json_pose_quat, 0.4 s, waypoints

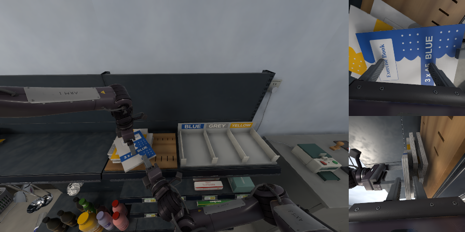R 466 115 1120, 85 53 0, 0 0 -100, 26. L 548 194 1138, 0 0 -100, -92 -38 0, 100. Base. Camera 143 -4 1594, 81 -4 -58, -4 -100 0
{"right": {"position": [0.466, 0.115, 1.120], "rotation": [0.618, -0.619, 0.342, -0.343], "gripper": 0.026}, "left": {"position": [0.548, 0.194, 1.138], "rotation": [0.000, -0.832, 0.555, 0.000], "gripper": 0.100}, "base": [0.000, 0.000, 0.000]}

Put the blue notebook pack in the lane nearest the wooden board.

{"right": {"position": [0.472, 0.120, 1.121], "gripper": 0.000}, "left": {"position": [0.549, 0.194, 1.136], "rotation": [0.000, -0.832, 0.555, -0.001]}, "base": [0.000, 0.000, -0.001]}
